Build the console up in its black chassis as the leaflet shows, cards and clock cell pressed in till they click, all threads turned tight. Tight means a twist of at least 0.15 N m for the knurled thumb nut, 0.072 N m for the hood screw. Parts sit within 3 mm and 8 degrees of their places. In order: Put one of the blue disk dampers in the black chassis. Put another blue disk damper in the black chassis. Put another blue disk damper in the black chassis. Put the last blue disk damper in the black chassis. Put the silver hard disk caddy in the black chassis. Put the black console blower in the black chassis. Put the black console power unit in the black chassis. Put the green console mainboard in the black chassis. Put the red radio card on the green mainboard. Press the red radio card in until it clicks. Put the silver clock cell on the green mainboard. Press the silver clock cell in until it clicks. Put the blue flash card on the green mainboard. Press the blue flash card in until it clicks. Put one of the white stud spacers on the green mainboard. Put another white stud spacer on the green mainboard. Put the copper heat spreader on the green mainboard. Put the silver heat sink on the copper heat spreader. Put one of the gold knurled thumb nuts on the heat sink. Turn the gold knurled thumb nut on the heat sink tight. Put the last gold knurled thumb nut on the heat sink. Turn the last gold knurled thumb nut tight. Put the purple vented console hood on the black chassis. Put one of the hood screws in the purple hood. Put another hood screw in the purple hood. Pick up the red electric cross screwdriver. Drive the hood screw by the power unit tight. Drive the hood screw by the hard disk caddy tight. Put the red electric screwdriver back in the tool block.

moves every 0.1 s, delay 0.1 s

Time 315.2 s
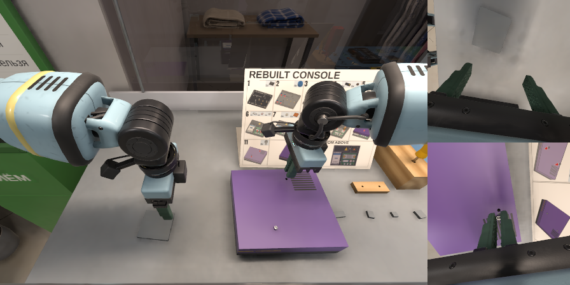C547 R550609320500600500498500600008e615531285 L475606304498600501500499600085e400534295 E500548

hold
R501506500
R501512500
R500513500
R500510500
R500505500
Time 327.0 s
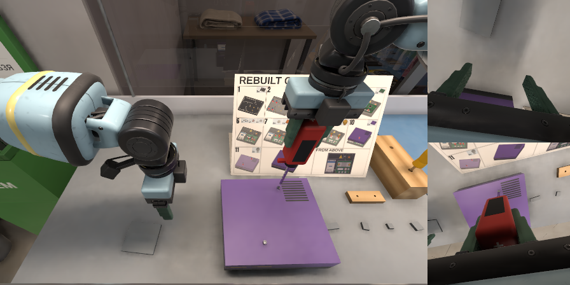C547 R543572313500600500600500500042e612509278 L475606304498600501500499600085e400534295 E500547

R499506499
R500505500
R500504500
R500504500
R500504500
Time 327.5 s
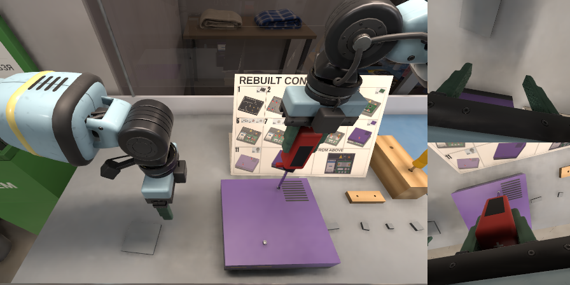C547 R543576313500600500600500500042e612510279 L475606304498600501500499600085e400534295 E500547

R500504500
hold
hold
R500505500
hold
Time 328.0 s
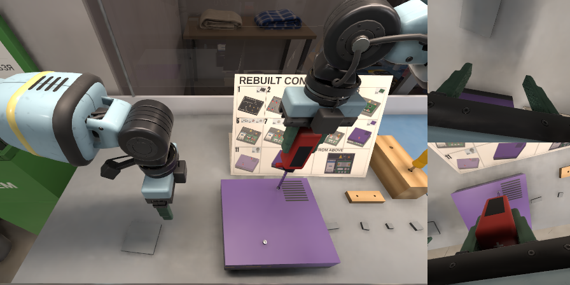C547 R543576313500600500600500500042e612510279 L475606304498600501500499600085e400534295 E500547

R500505500
hold
hold
R500506500
hold
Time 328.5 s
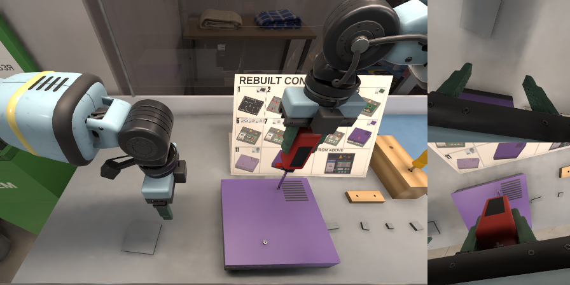C547 R543576313500600500600500500042e612510279 L475606304498600501500499600085e401534295 E500547

hold
hold
hold
hold
hold
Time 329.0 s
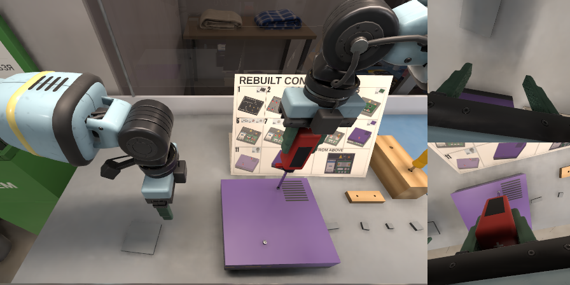C547 R543576313500600500600500500042e612510280 L475606304498600501500499600085e401534295 E500548

hold
R500506500
hold
hold
hold
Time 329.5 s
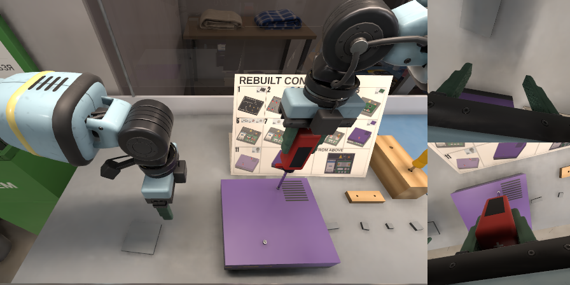C547 R543576313500600500600500500042e612511280 L475606304498600502500498600085e401534295 E500547

hold
hold
hold
hold
R500506500
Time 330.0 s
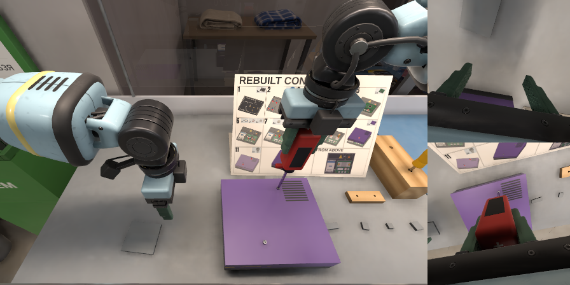C547 R543576313500600500600500500042e612511280 L475606304498600501500499600085e400534295 E500547

hold
hold
hold
hold
hold
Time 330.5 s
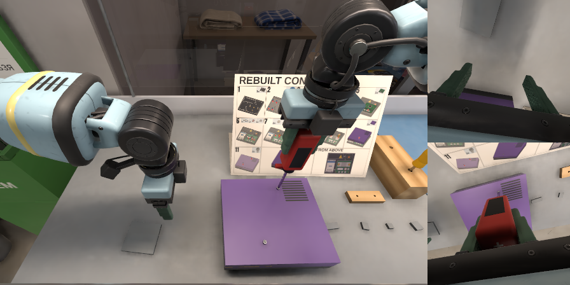C547 R543577313500600500600500500042e612511280 L475606304498600502500498600085e400534295 E500547

hold
hold
hold
hold
hold
